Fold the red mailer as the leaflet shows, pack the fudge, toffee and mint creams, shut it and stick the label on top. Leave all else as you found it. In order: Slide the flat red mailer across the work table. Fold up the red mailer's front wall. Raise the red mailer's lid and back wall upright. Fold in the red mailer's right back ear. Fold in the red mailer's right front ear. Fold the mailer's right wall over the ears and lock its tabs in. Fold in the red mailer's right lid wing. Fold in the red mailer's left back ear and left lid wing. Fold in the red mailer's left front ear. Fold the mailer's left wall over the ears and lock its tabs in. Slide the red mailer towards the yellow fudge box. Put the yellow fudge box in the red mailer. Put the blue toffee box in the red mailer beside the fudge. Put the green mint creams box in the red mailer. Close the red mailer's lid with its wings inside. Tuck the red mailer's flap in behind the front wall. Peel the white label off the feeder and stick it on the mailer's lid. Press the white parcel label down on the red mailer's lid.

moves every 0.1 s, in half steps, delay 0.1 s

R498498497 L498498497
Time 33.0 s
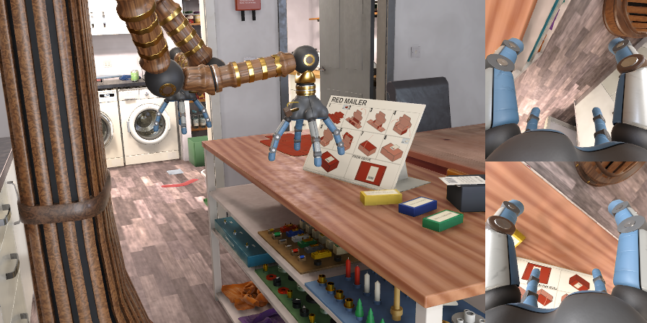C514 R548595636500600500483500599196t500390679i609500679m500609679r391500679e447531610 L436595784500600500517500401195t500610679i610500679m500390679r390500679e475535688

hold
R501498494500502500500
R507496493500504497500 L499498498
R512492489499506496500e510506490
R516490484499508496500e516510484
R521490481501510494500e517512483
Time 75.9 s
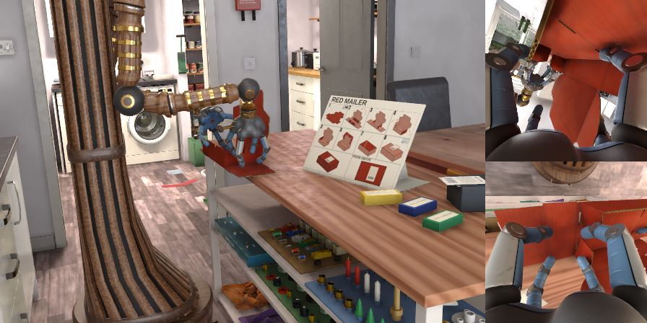C514 R502618732495594535542470586077t500452679i550503679m500549679r452500679e403556698 L481608796553540426504586550169t500592679i598500679m500403679r403500679e350550814

R504502433494506475500t500497500i501498500m500503500
R493502449493506469500t500497500i501499500m500504500r496500500
R486502459492508464500t500493500i506500500m500508500r492500500 Li495500501r501499500
R478504469491508463500t500493500
R471506476488506462500r495500500 Lt500540487
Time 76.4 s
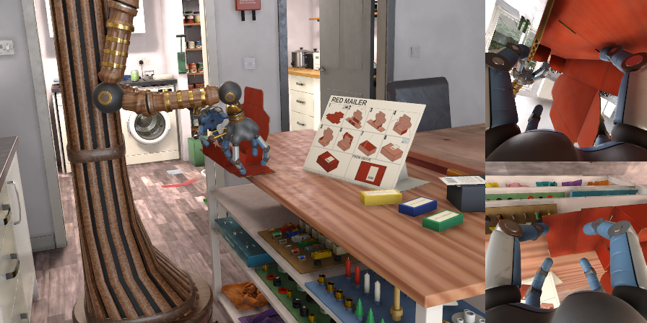C514 R503619713523593529539464585099t500440679i559500679m500559679r441500679e386552694 L481608796554540426505586550169t500592679i598500678m500403679r403500679e350550814

R466506480488504462500
R461508483490504461500e391444498 Lr502499500
R468508489492502471500
R483504497497500485500
R498502501499500496500 Lt500539486i495500502
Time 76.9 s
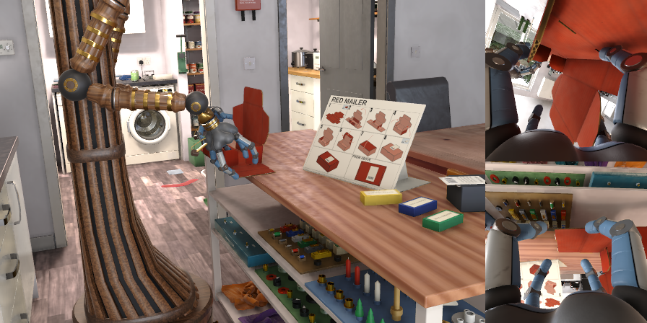C514 R495620708550584520530462587105t500438679i562500679m500562679r438500679e360540692 L480608796554540426505586550169t500592679i597500679m500403679r403500679e350550814

R504502502
hold
R498512501500502497500 L496526498493500505500t500539487r501500500
R489534498503502493500 L495526496494502502500
R486542498503502493500 L492526496496504501500i495501501
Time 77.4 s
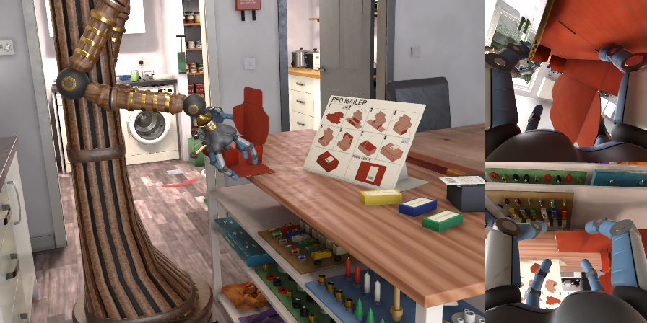C514 R495622708552583520530461587105t500438679i562500679m500562679r438500679e358539692 L480608796553540426505586551169t500592679i597499679m500403679r403500678e350550814

R494532499501502494500 L494528495496504501500
R510518503500502497500 L494528495496504501500i497502500
R527508510
R540502516 L497526495493502505500i499502500r502498501
R546502517
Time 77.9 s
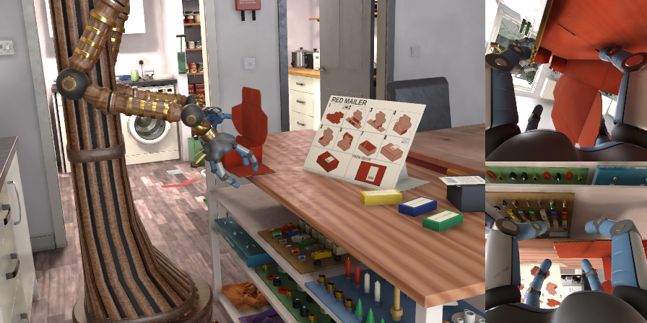C514 R495628708556581520530458586105t500438679i562500679m500562679r438500679e358539692 L480608796553540425509585552169t500592679i595499680m500403679r402501678e350550814

R538498512 Li500502500
R521492505500500500500 Lr503498501
R509478496500500497500 Li500502500
R507460485502500496500
R509442479502500496500e489494498 Li500502500
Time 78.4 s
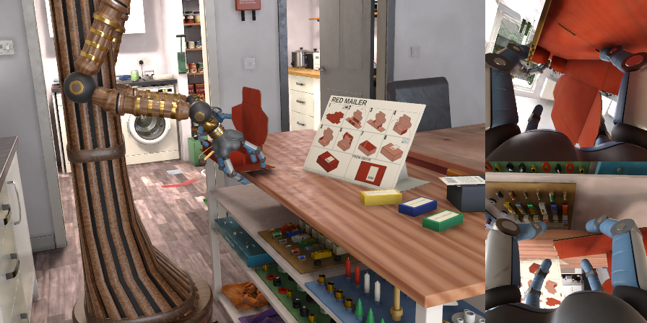C514 R503625710556580520529458586105t500438679i564499679m500562679r438500679e364542692 L480608796553540425509585552169t500592678i597500679m500403679r402500679e349550814

R512428479i497501500
R511424480 Lt500539487
R506424488i496502499 Lr504498501
R504434499
R502448513 Li495501501
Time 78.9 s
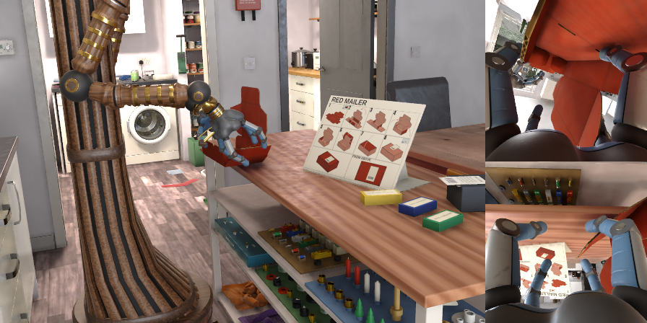C514 R504607705558579521528457586105t500438679i563499679m500562679r438500679e361541691 L480608796553540425509585552170t500592679i600500678m500403679r402500679e350550814

R494456533499500506500i498503500 Lt500540486r503498501
R487456558496500512500 Li494501501
R483460573495502513500t500505500i495501500m500495500r505500500
R476470578496502512500 Li494501501
R475482572498500511500t500506500i495500500m500495500r505500500e502502516 Li494501501
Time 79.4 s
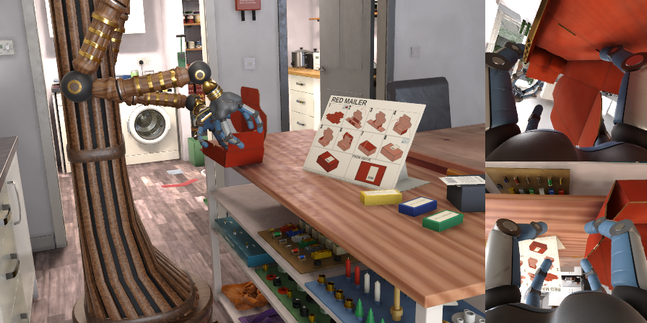C514 R500593717552584518532462587100t500440679i559499679m500560679r440500679e362541693 L480608795553541425509585552170t500593678i599500678m500403679r403499679e349550814

R478492559t500502500i499501500m500499500r502500500 Lt500539487r502499501
R486502546510500508500t500509498i488501498m500487498r513500498
R494510536522500511500t500518495i476501493m500475493r525500493 L495528496492502503500
R500516524530500515500t500520494i472501491m500472491r528500491 L495528496494502502500r501500500
R502518520533498516500t500492502i510501503m500509502r490500502 L494528495494504502500
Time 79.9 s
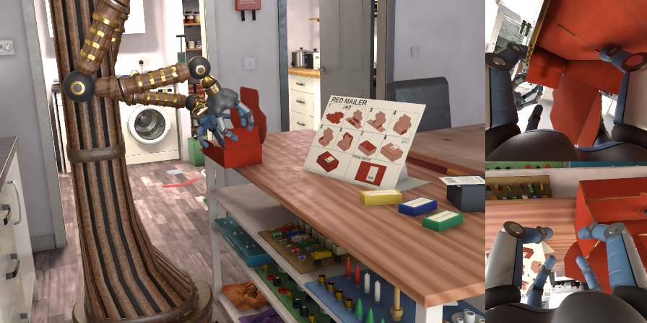C514 R495593731544586526535456583064t500457676i540499674m500540675r460500675e362542696 L479608795553541425510584553169t500592679i596500679m500403679r404499680e349550814

R503520522534498513500i524501507m500519506r480500506 L495528496494504502500
R503524525535500512500i529501507 L495526496t500540486i497501501
R506528533530500511500i519501503 Lt500541486i498501501r501500500
R512534541518498512500i513501501 Li499501501
R517542545510498510500i509502501
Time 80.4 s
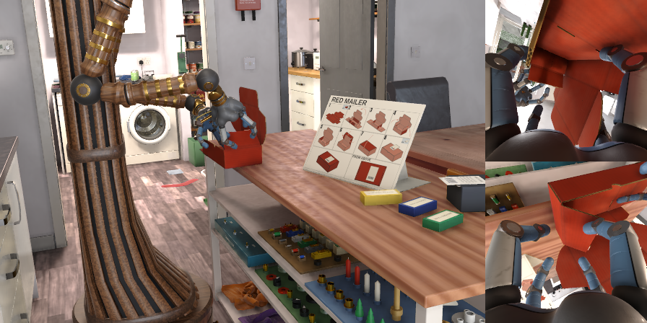C514 R496599739534579551541438568089t500445679i559499680m500554679r446500679e368545696 L479608795552541425512583554170t500593678i595500679m500403679r403501679e349549815

R524548544503498508500i505502501 Lr501499500
R521554534496498505500i501501501 Li500501501
R517556520492498503500i498500500 Li500501500
R511550509486498500500i496499500
R510542503477498499500i494499499 Lt500539487r500498500
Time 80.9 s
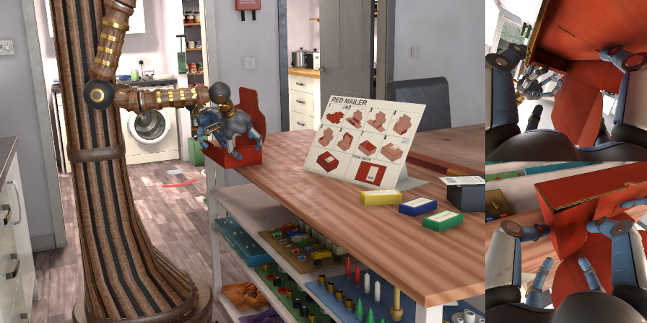C514 R500611747528580552543440568090t500445679i565502680m500554679r445500679e378549697 L479608795552541425512584554170t500593678i596501680m500403679r403501679e349549815

R508530501472498498500t500504499i494499498m500495499r505500499 Li500500499
R507520500468498496500t500501500i492498499m500501500r499500500e507504507
R509514496465498493500t500499500i492498499r499500500
R509512491464500491500i492498499 Lt500540486r501499499
R507508493470500492500t500506500i495498500m500494500r506500500 Lt500541486
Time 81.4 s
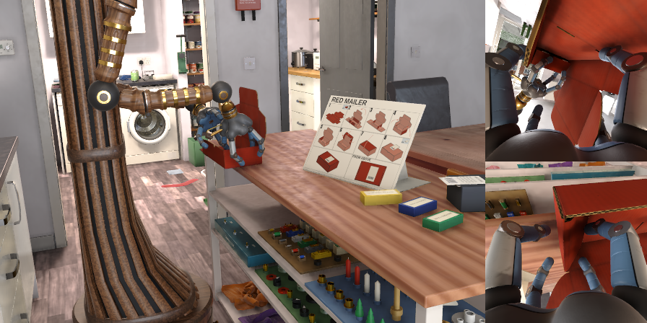C514 R502619746530591528539461584089t500446679i558501679m500554679r446500679e381550698 L479608795552541425512584554169t500592678i597500679m500403679r403500679e349550815

R502504499481500494500t500512500i500499500m500488500r512500500 Li500500501
R501504504490500497500t500512500m500488500r512500500
R501506504493500497500t500512500m500488500r512500500 Lt500540487
R501508502t500512500m500488500r512500500 Lr501499501
R501510502496500498500t500512500m500488500r512500500
